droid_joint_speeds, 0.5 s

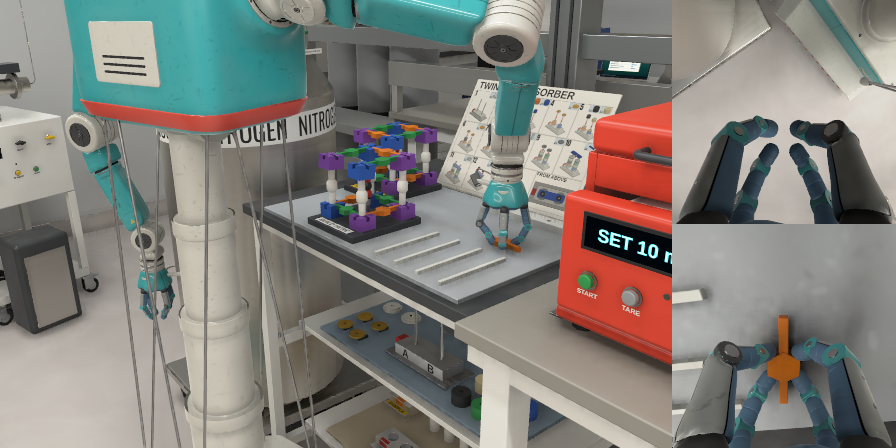R joints 44 72 -88 89 -101 45 -83, 365 -471 883, 0 0 -100, 40 -92 0, 25, tips 0 -19 122, 19 0 122, 0 19 122, -20 0 122. L joints -2 29 -71 50 -160 24 -36, 82 341 592, 0 0 -100, 0 -100 0, 20, tips 0 17 123, 17 0 123, 0 -17 123, -17 0 123. Torso joints 649. Base. Camera -755 -1005 1361, 71 62 -34, 64 -76 -4

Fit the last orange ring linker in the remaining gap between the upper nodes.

[0.13, 0.25, 0.06, 0.35, 0.03, 0.18, 0.08, 0.92, 0.000, 0.002, -0.001, 0.000, 0.000, 0.000, 0.000, -0.001, -0.001, 0.001, 0.000, 0.000, 0.00, 0.00, 0.00, 0.00, 0.00, 0.00, 0.00, 0.84, 0.000, 0.000, 0.000, 0.000, 0.000, 0.000, 0.000, 0.000, 0.000, 0.000, 0.000, 0.000, 0.000, 0.000, 0.000, 0.000]
